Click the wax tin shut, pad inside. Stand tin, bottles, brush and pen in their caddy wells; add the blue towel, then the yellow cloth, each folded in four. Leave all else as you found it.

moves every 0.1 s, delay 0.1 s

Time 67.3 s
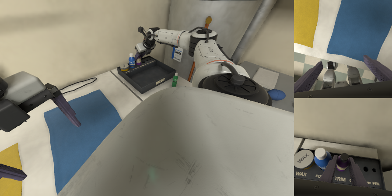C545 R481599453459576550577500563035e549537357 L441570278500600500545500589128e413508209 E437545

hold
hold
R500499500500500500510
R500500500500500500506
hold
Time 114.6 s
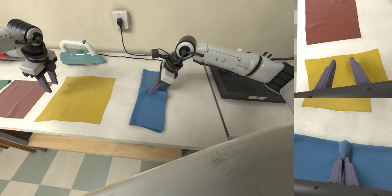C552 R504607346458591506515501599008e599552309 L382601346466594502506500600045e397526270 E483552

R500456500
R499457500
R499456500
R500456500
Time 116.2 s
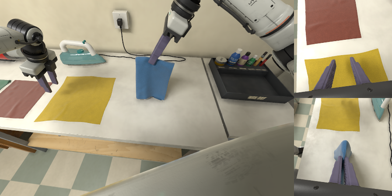C552 R504564346458591506516501599008e594535315 L382601346466594502506500600045e397526270 E483552

R529498510500517500500
R535498512500521500500e526494484
R537499513500522500500
R538498513500523500500
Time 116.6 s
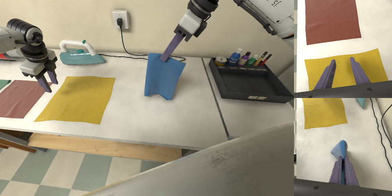C552 R518563351461591518543500590008e603534309 L382600346466594502506500600045e397526270 E483552

R538498512500523499500
R538499512500523499500
R539499513500522500500
R539498513500522500500
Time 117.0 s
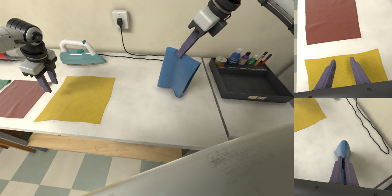C552 R535562356470591530571500570008e612533302 L382600346466594502506500600045e397526270 E483552

R539498512500523499500
R539498512500523499500
R539498511500523500500
R539499511500523500500
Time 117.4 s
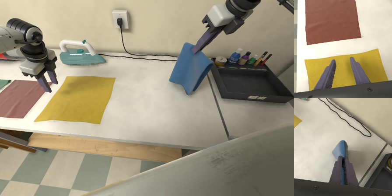C552 R552561362482591538591501542008e618532296 L382600346466594502506500600045e397526270 E483552

R539499511500523499500
R540498511500523499500
R544498510500522499500
R549499507500519500500
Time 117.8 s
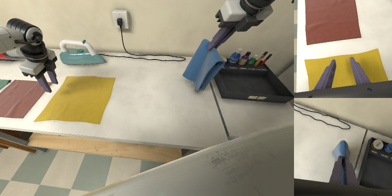C552 R570561367496591542600500509008e621532292 L382600346466594502506500600045e397526270 E483552

R551500503500514500500
R551501500501509499500
R550503497
R549506495
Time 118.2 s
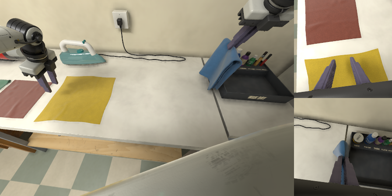C552 R592561368504591542600500490008e626532284 L382600346466594502506500600045e397526270 E483552

R546511495
R543516495
R541521496
R539524496500501500500
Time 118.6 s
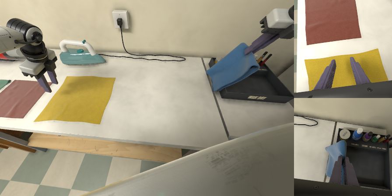C552 R613567366504591542600500490008e632531271 L382600346466594502506500600045e397526270 E483552

R537525496
R536526496
R535527496
R535527496e503501490
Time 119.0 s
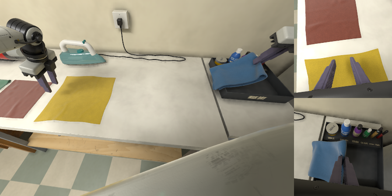C552 R629579364504591542600500490008e634530263 L382600346466594502506500600045e397526270 E483552

R533527496
R531528497
R529529497
R527529497
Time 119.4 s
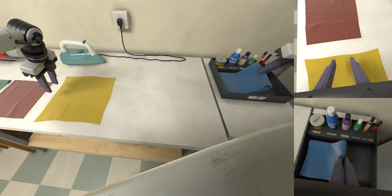C552 R643592363504591542600500490008e635530259 L382601346466594502506500600045e397526270 E483552

R525529497
R524529497
R521526498
R517521498
